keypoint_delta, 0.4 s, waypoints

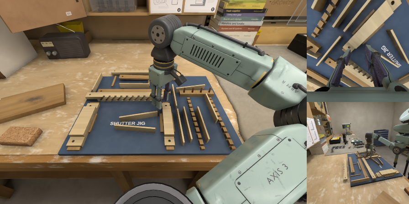R 32 349 375, 0 100 0, -71 0 -70, 40. Base. Head 0 44. Camera 431, 0 69 72, 100 0 0

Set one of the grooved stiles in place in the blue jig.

R411501544475500514521499485 B500500500 E500500
